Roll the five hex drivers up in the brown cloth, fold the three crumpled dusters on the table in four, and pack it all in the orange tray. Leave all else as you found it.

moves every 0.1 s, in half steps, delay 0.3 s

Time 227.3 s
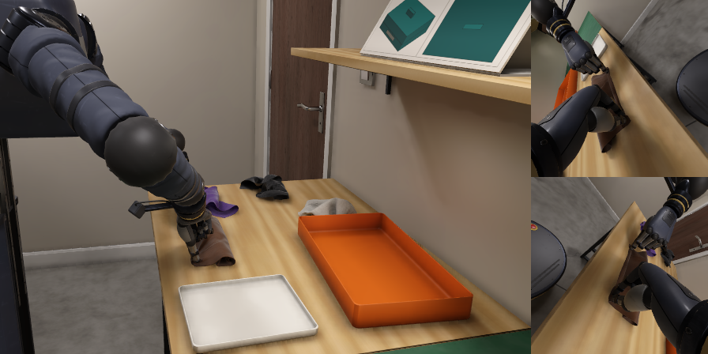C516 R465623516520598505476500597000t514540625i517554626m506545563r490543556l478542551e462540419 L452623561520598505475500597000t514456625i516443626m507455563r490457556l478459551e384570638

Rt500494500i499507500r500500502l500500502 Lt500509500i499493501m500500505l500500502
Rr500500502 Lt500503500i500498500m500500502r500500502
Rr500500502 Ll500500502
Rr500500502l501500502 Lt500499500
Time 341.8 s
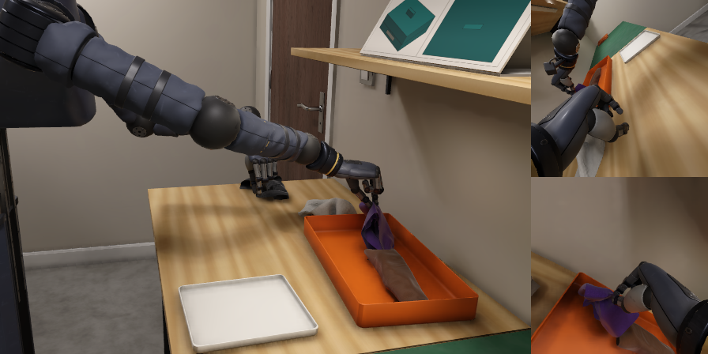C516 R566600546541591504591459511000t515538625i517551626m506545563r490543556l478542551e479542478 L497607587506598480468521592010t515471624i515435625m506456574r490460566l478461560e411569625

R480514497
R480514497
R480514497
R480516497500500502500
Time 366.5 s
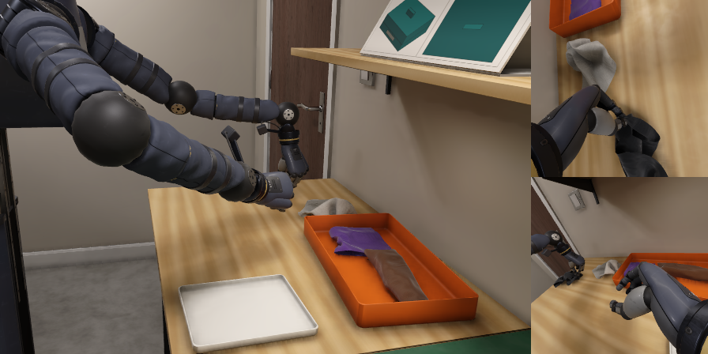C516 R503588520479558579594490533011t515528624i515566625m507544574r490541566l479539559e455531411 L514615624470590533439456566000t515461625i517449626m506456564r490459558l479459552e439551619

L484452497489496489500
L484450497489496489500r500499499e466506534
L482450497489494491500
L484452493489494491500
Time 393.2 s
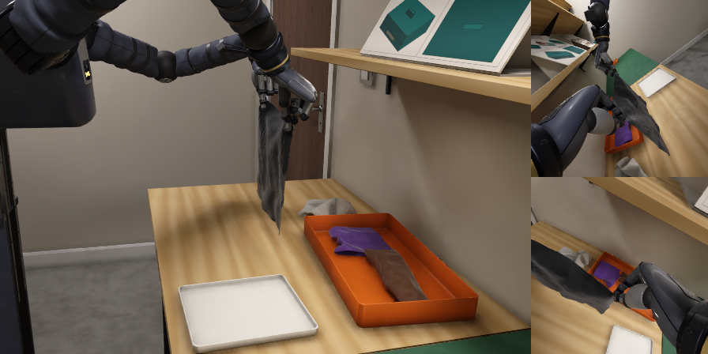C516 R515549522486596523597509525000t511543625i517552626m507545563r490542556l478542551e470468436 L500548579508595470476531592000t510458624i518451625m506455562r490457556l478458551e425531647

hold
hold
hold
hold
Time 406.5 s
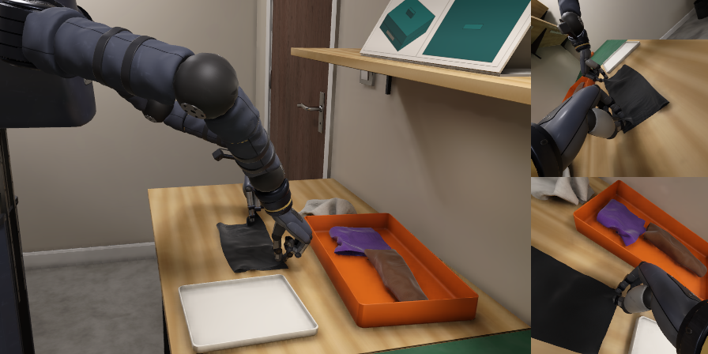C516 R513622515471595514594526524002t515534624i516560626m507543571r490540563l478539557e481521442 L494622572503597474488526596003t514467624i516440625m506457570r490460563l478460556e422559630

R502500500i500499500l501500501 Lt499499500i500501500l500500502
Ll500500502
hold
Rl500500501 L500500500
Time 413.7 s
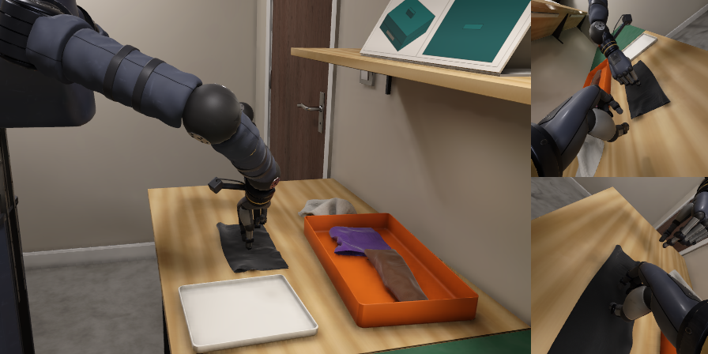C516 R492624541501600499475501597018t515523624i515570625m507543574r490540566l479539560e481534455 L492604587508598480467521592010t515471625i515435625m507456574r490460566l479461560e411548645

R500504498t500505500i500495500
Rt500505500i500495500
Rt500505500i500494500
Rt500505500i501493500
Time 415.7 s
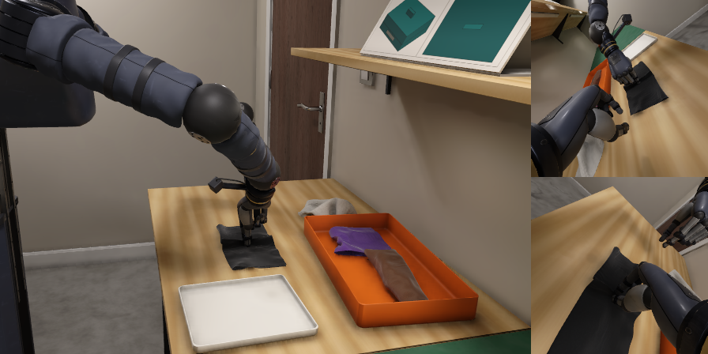C516 R492624541501600499475501597000t515539625i517553626m507543569r491540561l479540555e481533456 L492604587508598480467521592010t515471625i515435625m507456574r490460566l479461560e411548645

Rt503528488i505472487m500500497r500501497l500501498
R500502498t503526488i505473487l500501498
R498496498t502526489i504474488m500501498
R500492498i504475489r499501499l500501499
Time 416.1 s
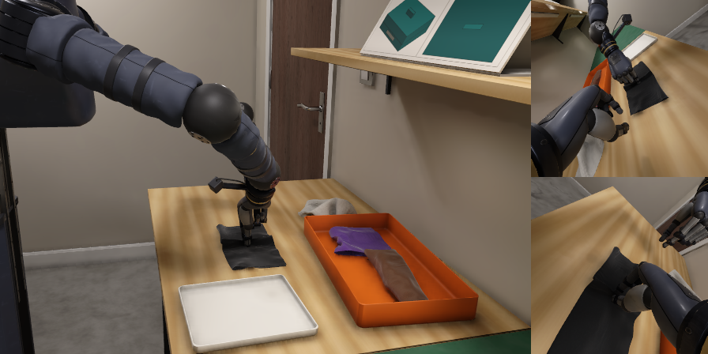C516 R492624541501600499475501597000t515539625i517553626m507543565r491540558l479541553e482533456 L492604587508598480467521592010t515471625i515435625m507456574r490460566l479461560e411548645

R500486500t502525490i504476489m500501499l500501499
R500480500r499501499
R498476500t502525490r500502499
R500474500
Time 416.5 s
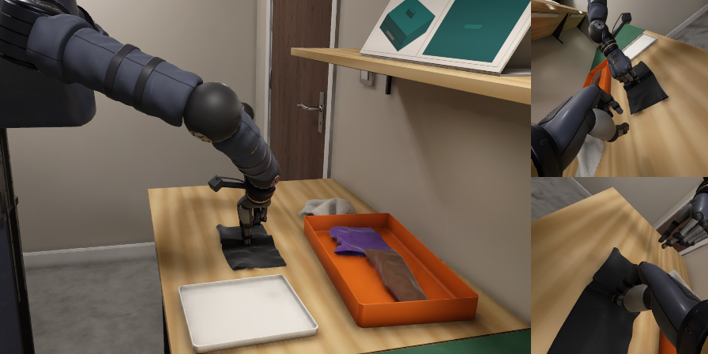C516 R492623541501600499475502597000t516539625i517553626m507544563r490541557l478542551e482532455 L492604587508598480467521592010t515471625i515435625m507456574r490460566l479461560e411548645

R500472500t502524490
R500470500
R500468500i504477490e506474494
R500468500e506474496
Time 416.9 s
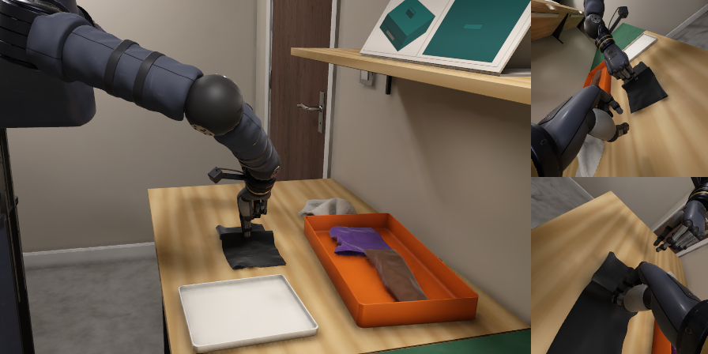C516 R492617541501600499475502597000t516539625i517553626m507545563r490543556l478542551e483529453 L492604587508598480467521592010t515471625i515435625m507456574r490460566l479461560e411548645

R500468500i504477490
R500468500
R500468500
R498470500
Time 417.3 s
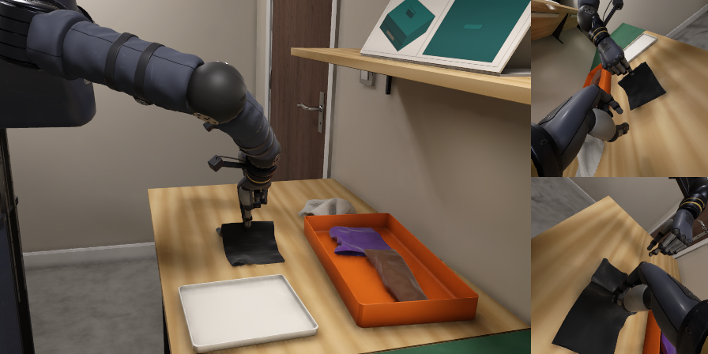C516 R492611541501600499475502597000t515539625i516553626m507545563r490543556l478542551e484524452 L492604588508598480467521592010t515471625i515435625m507456574r490460566l479461560e411548645

R500470500
R500468500
R500468500
R500470500e502474494
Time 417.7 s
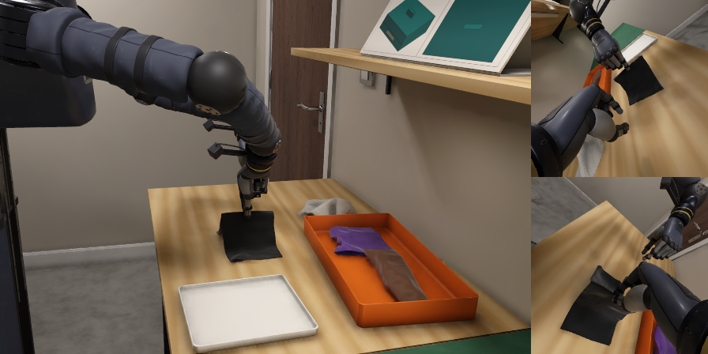C516 R492604541501600499475501597000t515539625i516553626m507545563r490543556l478542551e484520451 L492604587508598480467521592010t515471625i515435625m507456574r490460566l479461560e411548645

R500470500
R502472502
R502472502500506502500
R504474500502510500500
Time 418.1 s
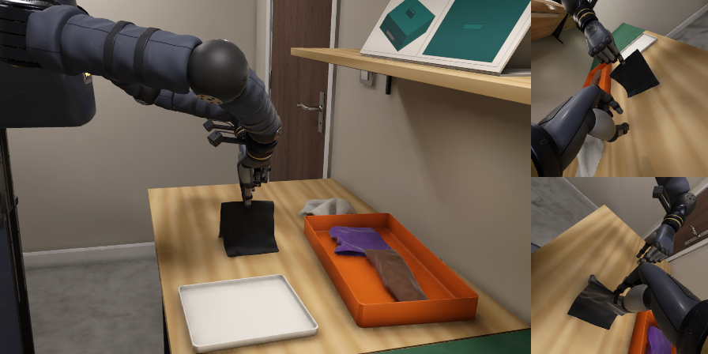C516 R492597541501600499475502597000t515539625i516553626m507545563r490543556l478542551e485515449 L492604587508598480467521592010t515471625i515435625m507456574r490460566l479461560e411549645

R506476500504516500500
R506476502504522500500
R506476502504526500500
R506478502504526498500
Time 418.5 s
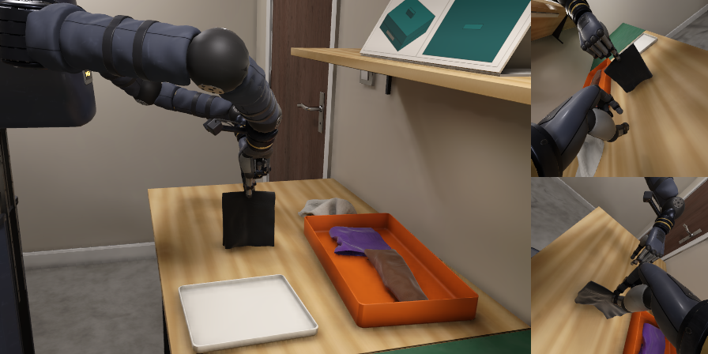C516 R493592542500600500482500598000t515539625i516553626m507545563r490543556l478542551e484511448 L492604587508598480467521592010t515471625i515435625m507456574r490460566l479461560e411548646

R508480503504526498500e500466500
R508480503504526500500e500462500
R508480503504524500500
R508480503504524500500
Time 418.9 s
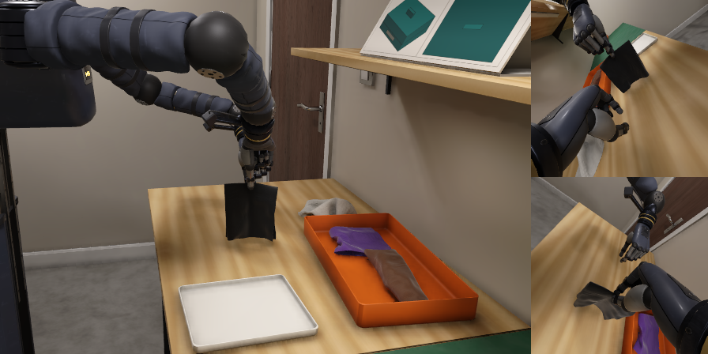C516 R494587542501600503501497600000t515539625i516553626m507545563r490543556l478542551e484505446 L492604587508598480467521592010t515471625i515435625m507456574r490460566l479461560e411549646

R508482503504524500500
R506482502504524500500
R506486502504520500500
R506486500504518498500
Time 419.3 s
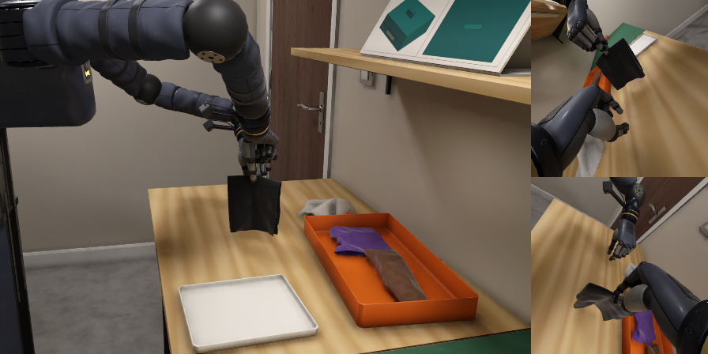C516 R496583543502600506519494598000t515539625i516553626m507545563r490543556l478542551e484501445 L492604588508598480467521592010t515471625i515435625m507456574r490460566l479461560e411548645

R504490500502514498500
R502492502502510500500
R502494502500508500500
hold
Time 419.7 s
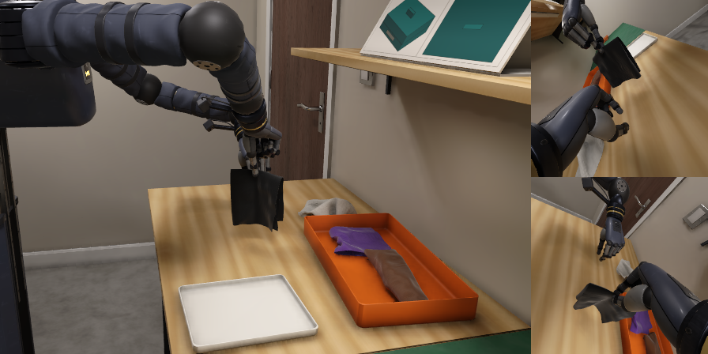C516 R497580544503600508532492594000t515539625i516553626m507545563r490543556l478542551e483504443 L492604587508598480467521592010t515471625i515435625m507456574r490460566l479461560e411548645

R500498500500502500500
hold
hold
hold
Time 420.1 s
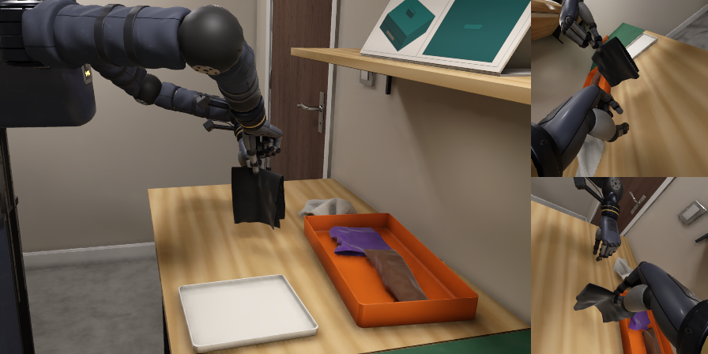C516 R498579544503600508536492593000t515539625i516553626m507545563r490543556l478542551e483505442 L492604587508598480467521592010t515471625i515435625m507456574r490460566l479461560e411548645

hold
hold
hold
hold
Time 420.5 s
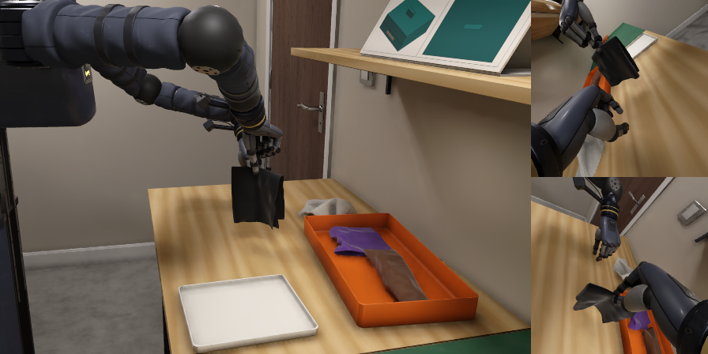C516 R498579544503600508536491593000t515539625i516553626m507545563r490543556l478542551e483505442 L492604587508598480467521592010t515471625i515435625m507456574r490460566l479461560e411548645

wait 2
R502500498
R504500496
R506500494502504500500
R509498491
R513498487500506498500
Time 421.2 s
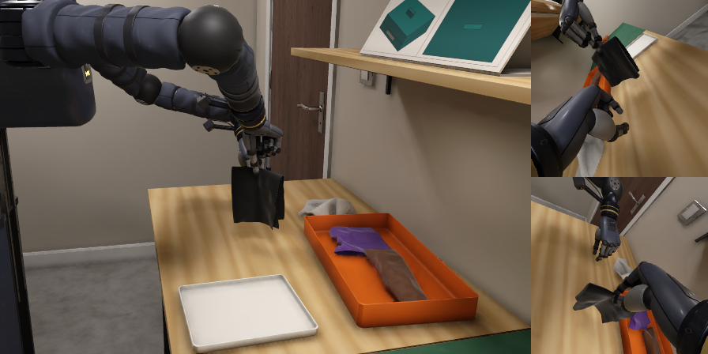C516 R498579543503600508536492593000t515539625i516553626m507545563r490543556l478542551e483505442 L492604587508598480467521592010t515471625i515435625m507456574r490460566l479461560e411548645

R517498485500508498500
R521500481502510498500
R526500478502510498500e493498483
R528500474502512498500
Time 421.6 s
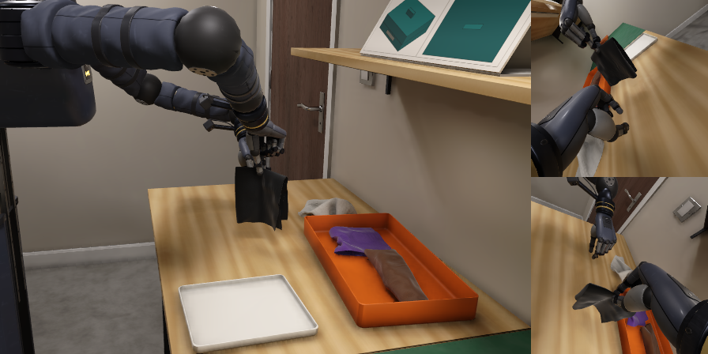C516 R501579541504600508540490591000t515539625i516553626m507545563r490543556l478542551e482505440 L492604587508598480467521592010t515471625i515435625m507456574r490460566l479461560e411548645

R532498472502514498500
R534498470502516498500
R534498468502516498500
R536500466502516498500
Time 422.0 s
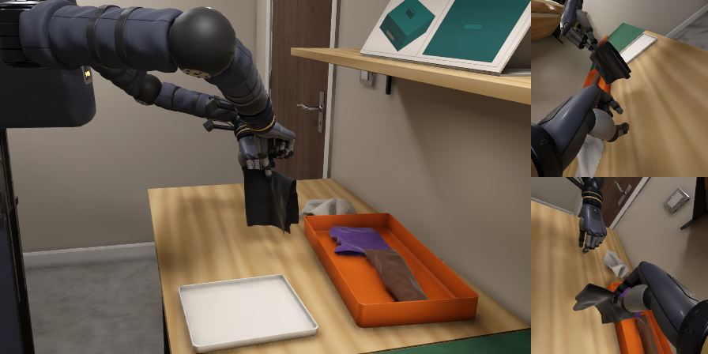C516 R507579536507599510548488587000t515539625i516553626m507545563r490543556l478542551e480506436 L492604587508598480467521592010t515471625i515435625m507456574r490460566l479461560e411549646

R538500469504516498500
R538498469504516498500
R536498466502516496500
R536498466502518496500
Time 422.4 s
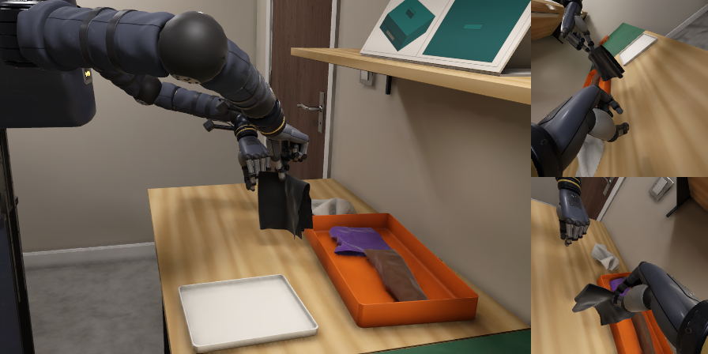C516 R515579529509599511558486580000t515539625i516553626m507545563r490543556l478542551e477508431 L492604587508598480467521592010t515471625i515435625m507456574r490460566l479461560e411548646

R536498468502518498500
R538498467502516498500e493502489
R538498469502516496500e493502489
R538498469502516496500e493502489
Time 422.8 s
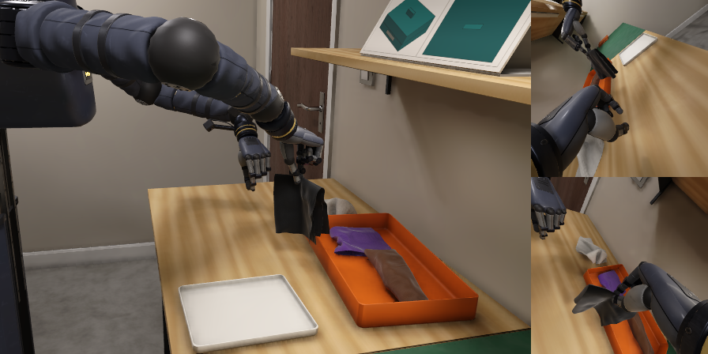C516 R523578522512599512567483572000t515539625i516553626m507545563r490543556l478542551e475509427 L492604587508598480467521592010t515471625i515435625m507456574r490460566l479461560e411548646

R536498468504516498500e491504487
R536498466504516498500e494506494
R536500468502516498500
R540500471500516496500
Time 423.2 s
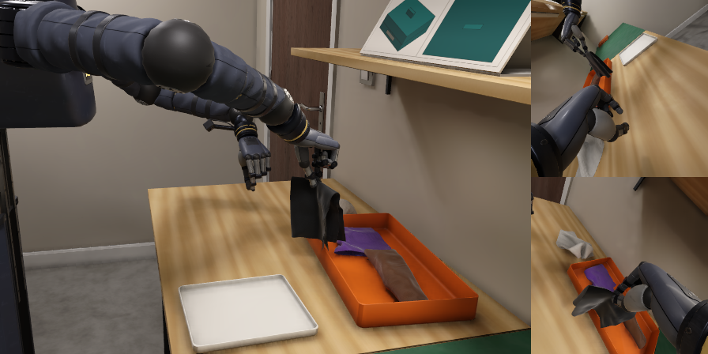C516 R532578516515598512575480563000t515539625i516553626m507545563r490543556l478542551e474510425 L492604588508598480467521592010t515471625i515435625m507456574r490460566l479461560e411548645

R540500471502514496500
R540502471502514496500
R540502473500514496500
R540500473500512496500
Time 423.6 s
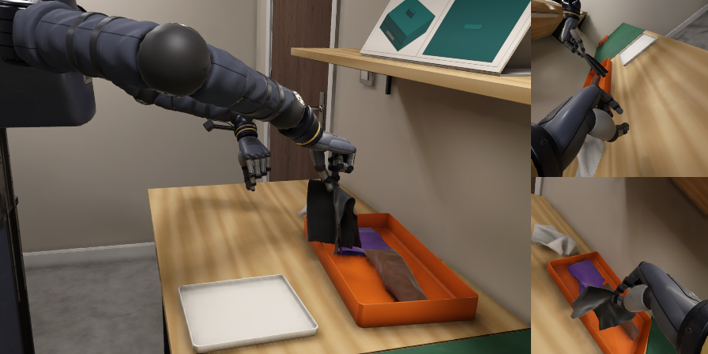C516 R540578509518598512581478554000t515539625i516553626m507545563r490543556l478542551e473511424 L492604587508598480467521592010t515471625i515435625m507456574r490460566l479461560e411548645

R542500473500512496500
R542502473502514496500
R540502473502514496500
R540502473500514496500
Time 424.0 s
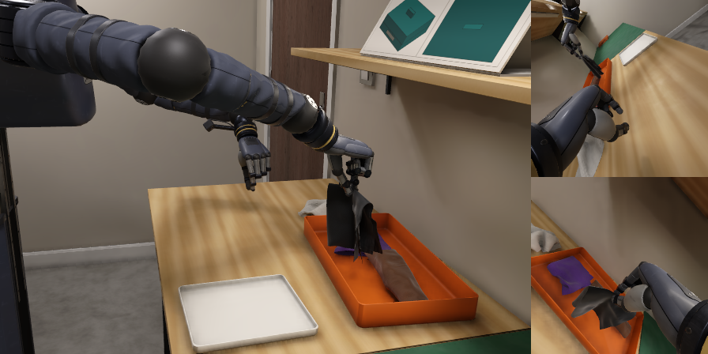C516 R550578503522597511585476546000t515539625i516553626m507545563r490543556l478542551e473513425 L492604587508598480467521592010t515471625i515435625m507456574r490460566l479461560e411548645

R540500475500514496500e507500511
R540500475500512498500
R542500473500512498500
R542500473502514496500
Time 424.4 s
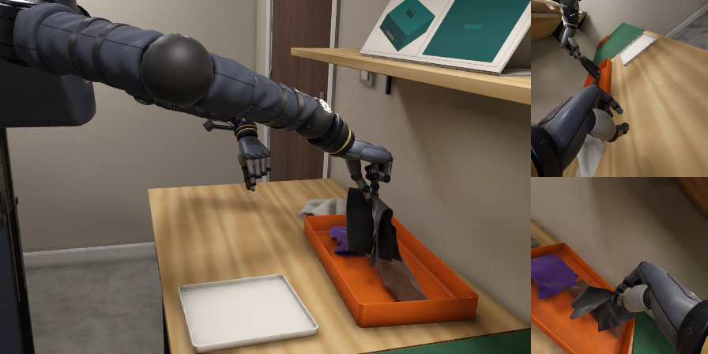C516 R558579498525596509589473537000t515539625i516553626m507545563r490543556l478542551e474514426 L492604587508598480467521592010t515471625i515435625m507456574r490460566l479461560e411548645

R540502473502514496500
R540502473500514496500
R540502473500514496500
R540500473500512496500
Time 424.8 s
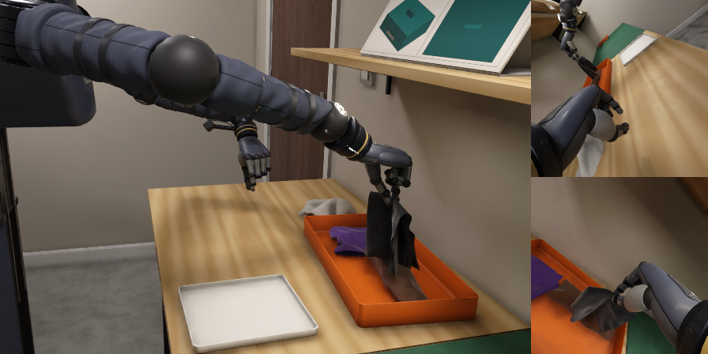C516 R568579492528596508592471528000t515539625i516553626m507545563r490543556l478542551e476515429 L492604587508598480467521592010t515471625i515435625m507456574r490460566l479461560e411548645

R540500473502512496500
R540502477502512496500
R538502479500512496500
R533504484500510498500
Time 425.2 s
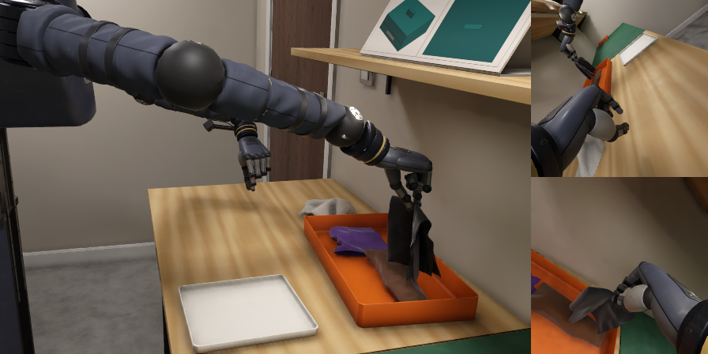C516 R577579486531595506593469519000t515539625i516553626m507545563r490543556l478542551e477517433 L492604587508598480467521592010t515471625i515435625m507456574r490460566l479461560e411548645

R529506490500510498500
R526506494500508498500
R522506496500506496500
R518506499
